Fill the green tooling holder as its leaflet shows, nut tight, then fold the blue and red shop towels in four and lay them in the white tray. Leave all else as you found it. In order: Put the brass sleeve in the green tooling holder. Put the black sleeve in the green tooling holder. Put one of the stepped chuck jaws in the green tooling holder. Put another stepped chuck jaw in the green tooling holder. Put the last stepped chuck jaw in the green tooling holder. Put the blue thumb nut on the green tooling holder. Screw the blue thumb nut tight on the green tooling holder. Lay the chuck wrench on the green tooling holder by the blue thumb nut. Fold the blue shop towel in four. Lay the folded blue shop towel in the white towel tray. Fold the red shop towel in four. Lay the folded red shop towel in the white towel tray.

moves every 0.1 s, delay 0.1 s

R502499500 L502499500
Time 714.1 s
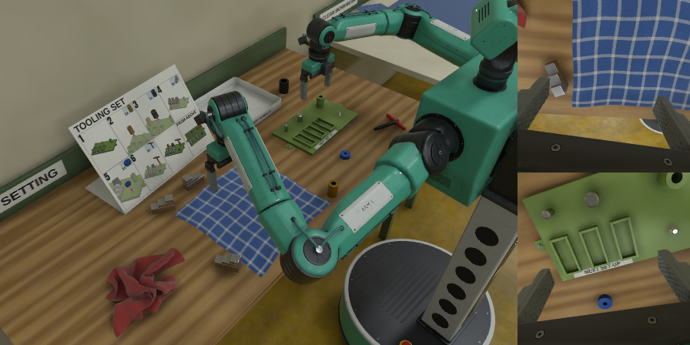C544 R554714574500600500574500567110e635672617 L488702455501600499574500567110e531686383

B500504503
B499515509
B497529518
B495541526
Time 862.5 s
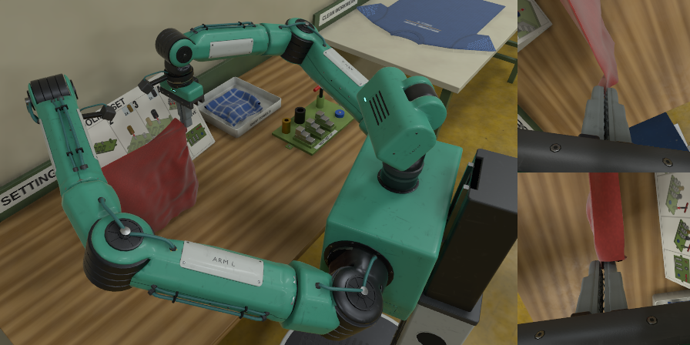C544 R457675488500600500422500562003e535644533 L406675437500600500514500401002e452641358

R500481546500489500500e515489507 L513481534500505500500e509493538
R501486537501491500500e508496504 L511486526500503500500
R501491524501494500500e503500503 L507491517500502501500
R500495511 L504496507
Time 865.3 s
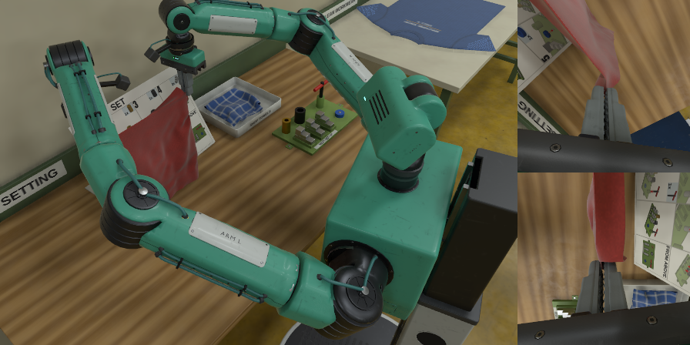C544 R457668505500600500414500551003e540641536 L411669450500600500508500400002e455638371

hold
hold
hold
hold
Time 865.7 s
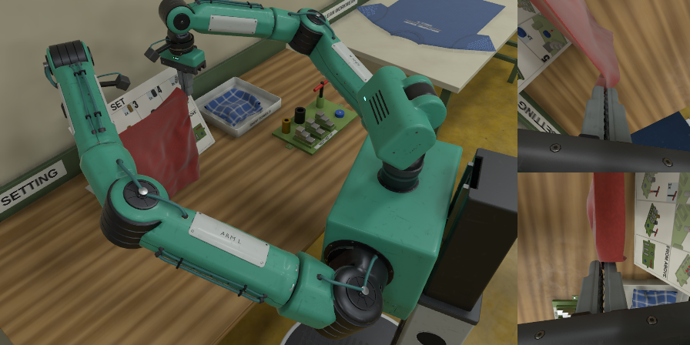C544 R457668505500600500414500551003e540641536 L411669450500600500508500400002e455638371

hold
hold
hold
hold
hold
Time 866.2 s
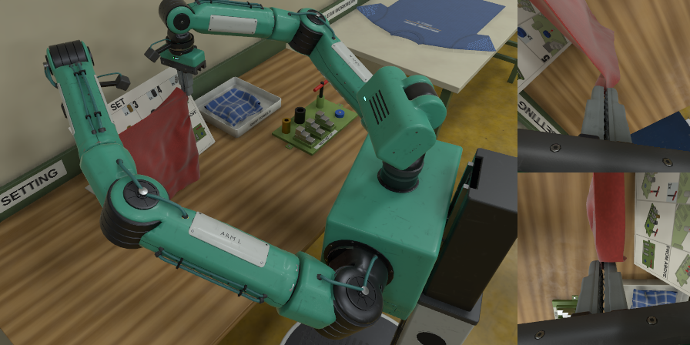C544 R457668505500600500414500551003e540641536 L411669450500600500508500400002e455638371

hold
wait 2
R502499500
R503499501 L500499498
R503499502 L499499496
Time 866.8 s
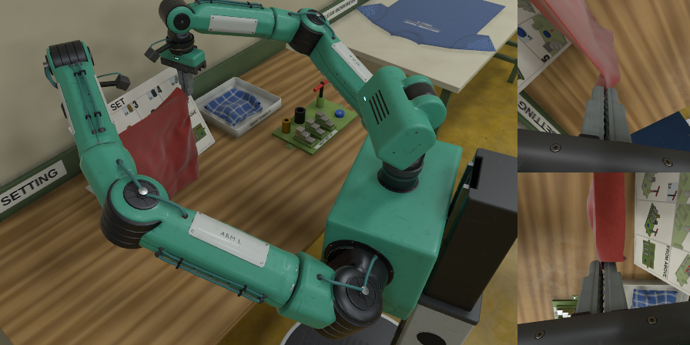C544 R457668505500600500414500551003e541641536 L410669450500600500508500400002e455638371

R504499502 L498499495
R504499503e502498500 L498499495
R505499504e504495500 L498499495500500500500
Re503495499 L498499495
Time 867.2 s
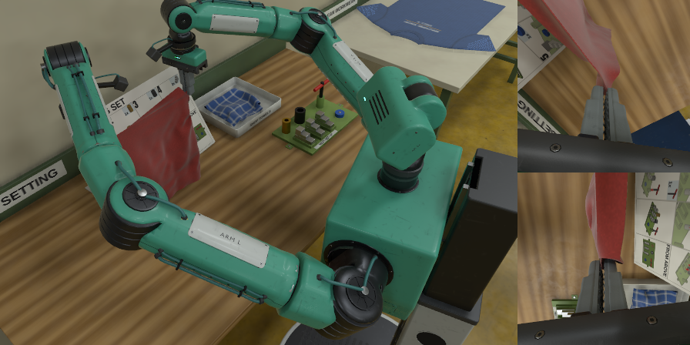C544 R458669506500600500414500551003e542640537 L410669449500600500508500400001e455638370

R503499501 L500499498
R502499500500499500500
L501500499
hold
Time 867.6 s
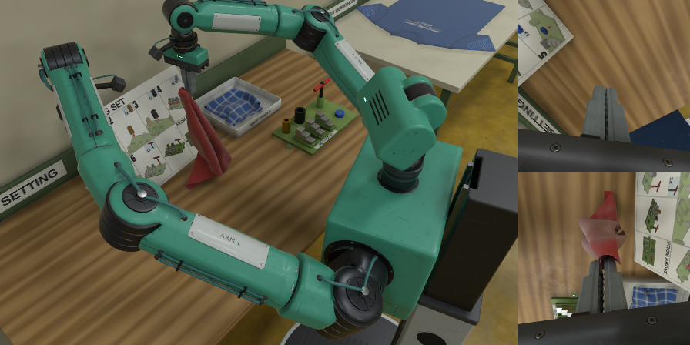C544 R459668507500600500414500550003e543639537 L409669448500600500508500400001e454638370

hold
hold
hold
hold
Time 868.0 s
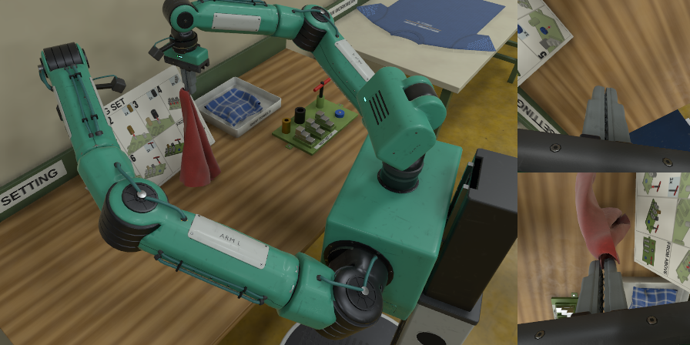C544 R459668507500600500414500550003e543639537 L409669448500600500508500400001e454638370

hold
hold
hold
hold
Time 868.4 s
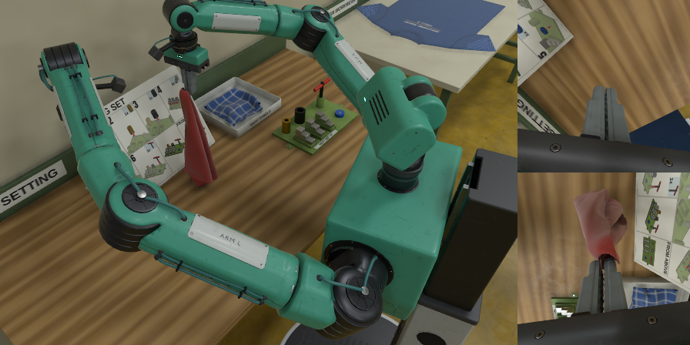C544 R459668507500600500414500550003e543639537 L409669448500600500508500400001e454638370

hold
hold
hold
hold
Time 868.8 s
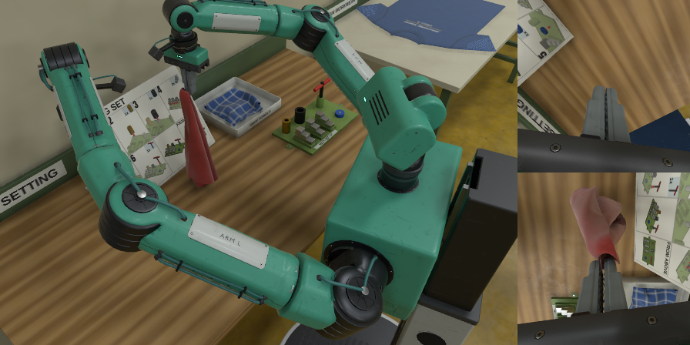C544 R459668507500600500414500550003e543639537 L409669448500600500508500400001e454638370

hold
hold
hold
hold
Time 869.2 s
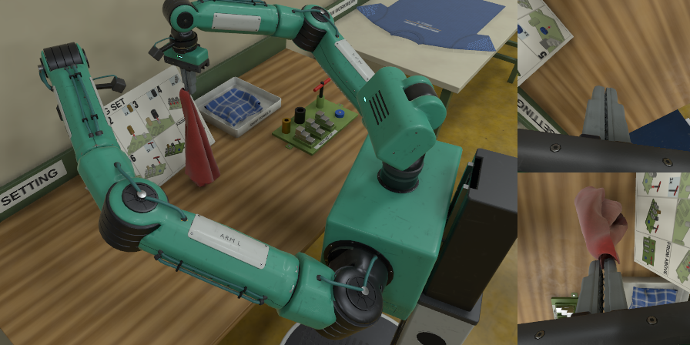C544 R459668507500600500414500550003e543639537 L409669448500600500508500400001e454638370

hold
hold
hold
hold
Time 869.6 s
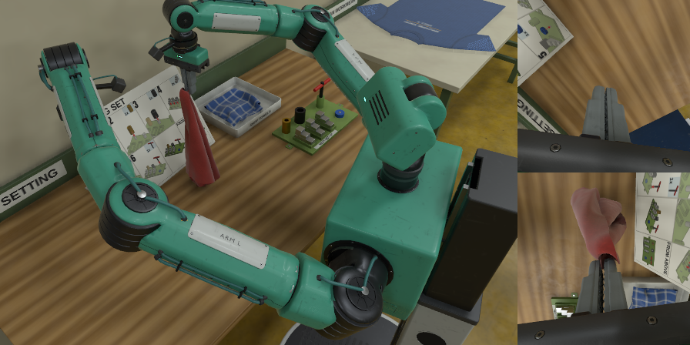C544 R459668507500600500414500550003e543639537 L409669448500600500508500400001e454638370

hold
hold
hold
R506500494 L504503501500499500506
